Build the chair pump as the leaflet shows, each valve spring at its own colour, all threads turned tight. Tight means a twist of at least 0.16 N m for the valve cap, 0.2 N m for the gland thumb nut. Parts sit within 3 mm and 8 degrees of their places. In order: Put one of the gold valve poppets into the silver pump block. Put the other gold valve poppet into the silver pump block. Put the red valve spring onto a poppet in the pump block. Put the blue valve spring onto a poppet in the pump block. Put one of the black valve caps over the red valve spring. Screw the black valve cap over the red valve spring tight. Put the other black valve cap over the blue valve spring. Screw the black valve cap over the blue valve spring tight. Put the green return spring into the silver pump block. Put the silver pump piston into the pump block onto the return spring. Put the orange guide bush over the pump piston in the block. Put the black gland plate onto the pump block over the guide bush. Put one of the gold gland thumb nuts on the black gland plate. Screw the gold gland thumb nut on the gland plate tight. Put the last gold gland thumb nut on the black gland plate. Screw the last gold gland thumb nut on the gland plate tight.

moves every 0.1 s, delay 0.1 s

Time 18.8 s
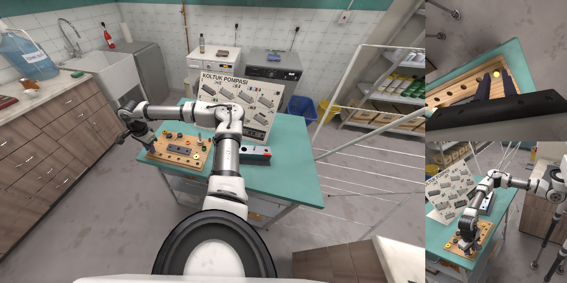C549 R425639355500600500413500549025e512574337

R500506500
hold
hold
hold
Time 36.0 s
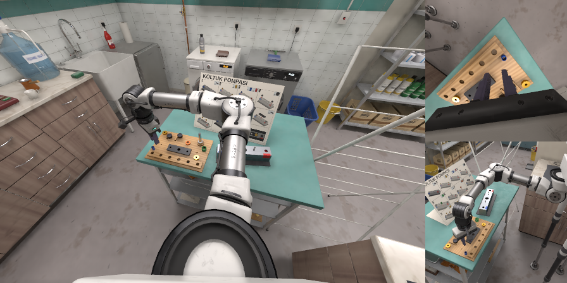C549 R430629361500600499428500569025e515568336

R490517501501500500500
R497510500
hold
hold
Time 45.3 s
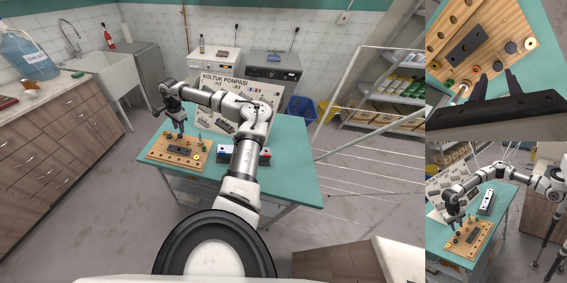C549 R456631383500600499425500566039e529570332

hold
R500502500
hold
hold
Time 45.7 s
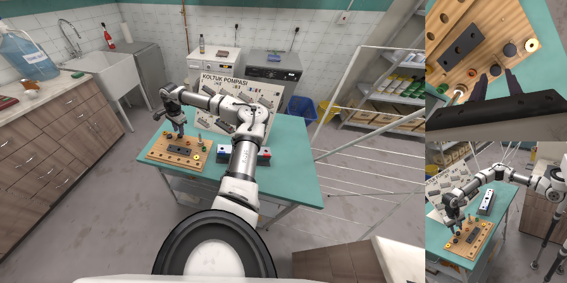C549 R455635383499600500425500566039e529572333

R500506500
R500511499
R500514499
R500513499
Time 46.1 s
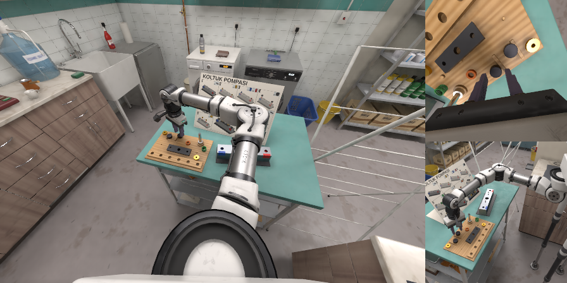C549 R455638383499600500425500566039e529573333

R500510500
R500507500
R500504500
hold
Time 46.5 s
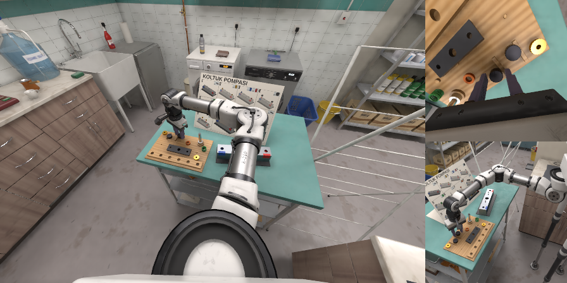C549 R455642383499600500425499566039e529576333

hold
hold
R500500500500500499461
hold
hold
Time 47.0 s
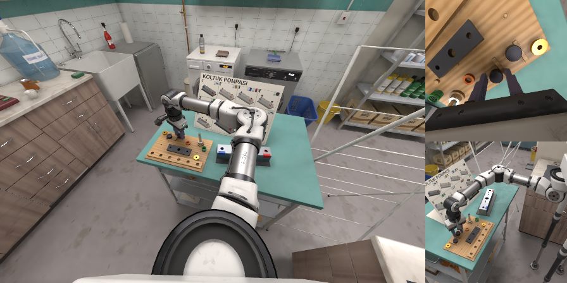C549 R455642383500600500425500566039e529576333

hold
hold
hold
R500496500
R500490500
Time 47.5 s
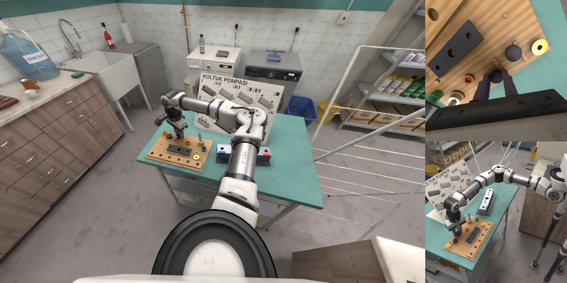C549 R455642383500600500425500566026e529576333

R502480500500499500500
R506471499
R514464496500497501500
R525462492500495500500
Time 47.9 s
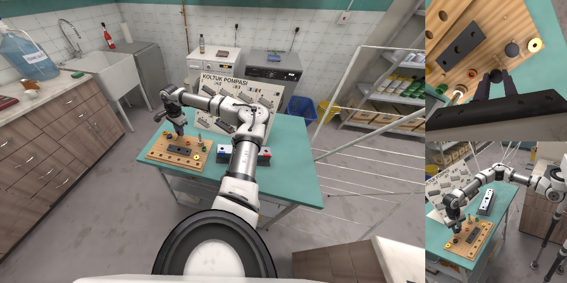C549 R456635383500600500424500565026e530572332

R535463490500493500500
R543467488499492500500e535487481
R547473486499490500500e539492477
R550478485499490500500
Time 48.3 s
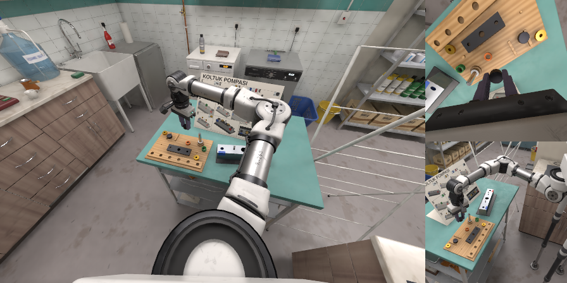C549 R469621379500600500419500558026e541565327

R552482484500490500500
R553485484500490500500
R554488484500489500500
R554490484499489500500
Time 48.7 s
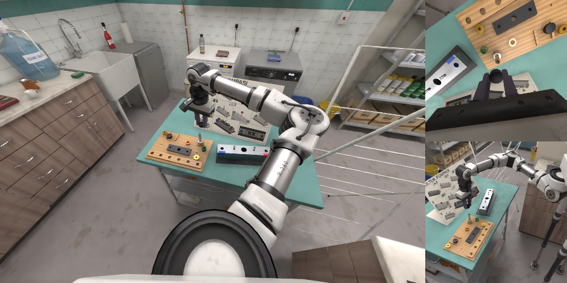C549 R490613373499600501411499546026e558562315

R554492484499489499500
R554494484500489499500
R555497484500489500500
R555499483500489500500
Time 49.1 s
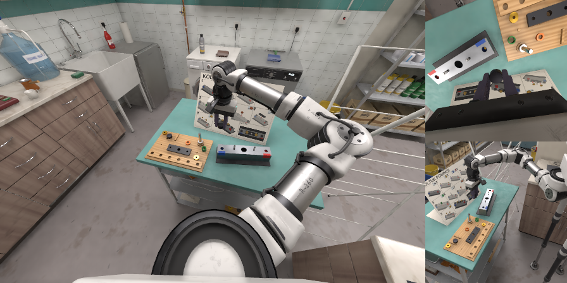C549 R512609366500600500405500531026e571562301

R555500483500489500500
R555502483500489499500
R555505484499489499500
R554508484499489500500
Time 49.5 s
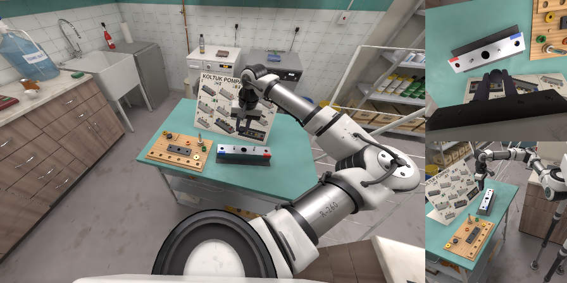C549 R534609359500600500401499516026e581565285

R552513484500490500500
R549519485500491500500
R539526488500492499500
R524531493500495499500
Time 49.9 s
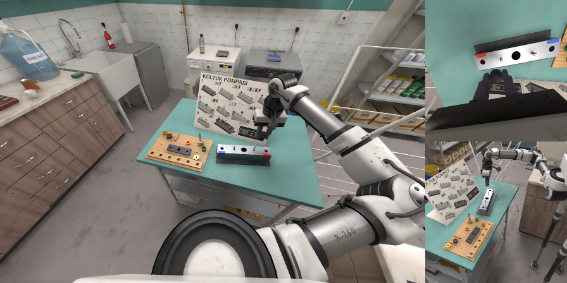C549 R555614353499600500400499501026e587570271

R511530497
R504524499
R501515499
R500506500
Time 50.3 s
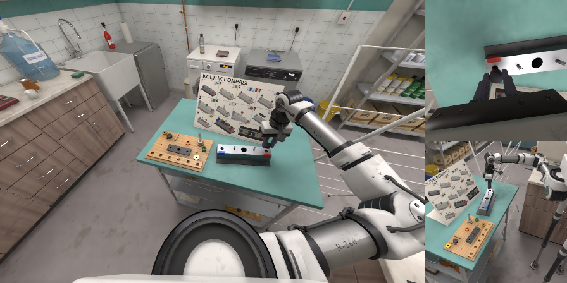C549 R562626351500600500400500497026e588576266

hold
R499500500
hold
hold
R501502499
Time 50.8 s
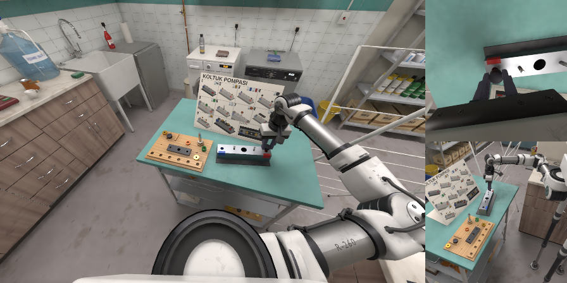C549 R562628351500600500400500497026e588577266

R501505497
R501505497
R501504499
R501504500
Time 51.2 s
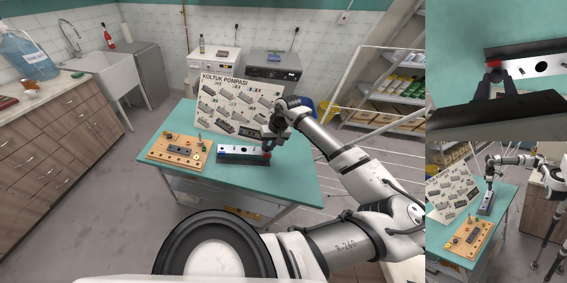C549 R562629350500600500400500497026e589578265

R500505500
hold
R500502500
hold
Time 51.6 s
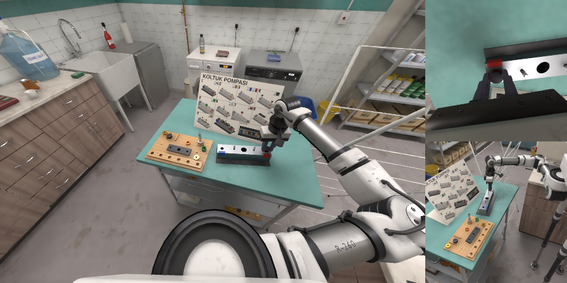C549 R562630350500600500400500497026e589578265

hold
R500502500500524500500
R500502500500548500500e500502500
R500502500500562500500
R500502500500563500500
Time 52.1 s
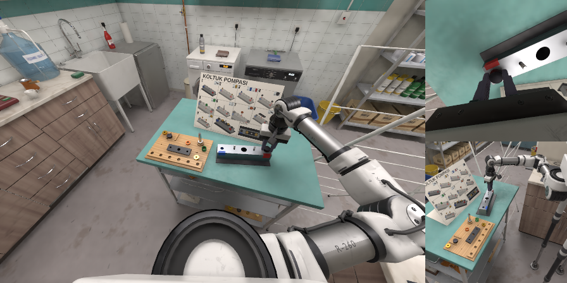C549 R562630350500600500407500537026e589578265

R500502500500563500500
R500502500500563500500
R500502500500564500500
R500502500500564500500
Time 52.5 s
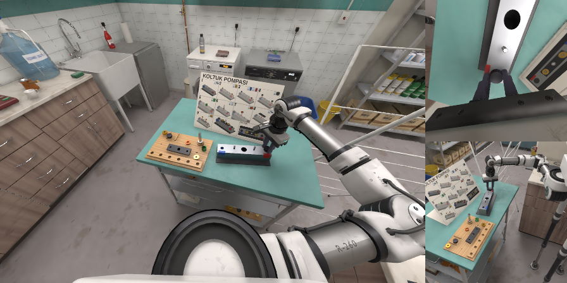C549 R562630350500600500469500595026e589577265

R500502500500563501500
R500502500500563501500e500506501
R500502500499563500500
R500502500499564500500
